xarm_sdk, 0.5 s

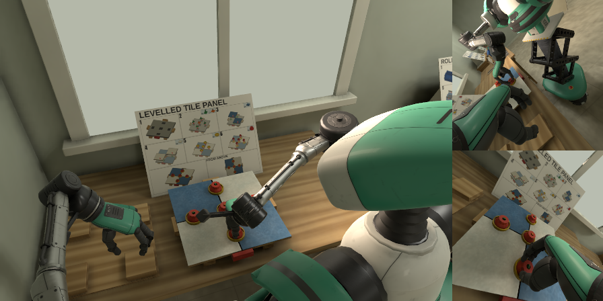R 401 65 80, 2 0 -100, 89 -45 2, 19, tips 13 28 124, 24 58 125, 6 66 126, -10 43 56, -22 42 51. L 439 341 157, 1 1 -100, 44 90 1, 42, tips 15 -18 124, 24 -75 126, 6 -75 125, -10 -40 66, -21 -39 60. Base. Camera -77 410 798, 67 -45 -60, -56 -83 0
right.set_servo_cartesian([401.0, 65.3, 80.2, 178.8, -0.5, 63.3])
right.set_gripper_position(170)
right.move_thumb(13.4, 28.1, 124.1)
right.move_index(24.2, 58.4, 124.8)
right.move_middle(5.9, 66.2, 125.7)
right.move_ring(-9.7, 42.9, 56.2)
right.move_little(-21.7, 41.6, 51.4)
left.set_servo_cartesian([439.0, 340.5, 156.6, 179.5, 0.3, 153.8])
left.set_gripper_position(371)
left.move_thumb(15.1, -18.3, 124.2)
left.move_index(23.8, -75.4, 125.6)
left.move_middle(6.0, -74.9, 124.8)
left.move_ring(-9.9, -40.0, 66.3)
left.move_little(-21.0, -38.8, 59.6)
base.move(0.0, 0.0, 0.0)

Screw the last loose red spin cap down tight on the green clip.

right.set_servo_cartesian([399.3, 61.2, 83.0, 180.1, 0.0, 75.0])
right.set_gripper_position(210)
right.move_thumb(13.1, 25.3, 124.2)
right.move_index(24.7, 61.3, 125.0)
right.move_middle(5.5, 68.8, 125.5)
right.move_ring(-9.9, 43.1, 56.1)
right.move_little(-21.3, 41.1, 51.7)
left.set_servo_cartesian([438.4, 340.1, 157.0, 179.4, 0.4, 153.8])
left.set_gripper_position(366)
left.move_thumb(14.4, -18.3, 124.2)
left.move_index(23.8, -75.3, 125.6)
left.move_ring(-10.0, -40.7, 65.5)
left.move_little(-20.7, -38.7, 59.6)
base.move(0.1, 0.1, 0.0)
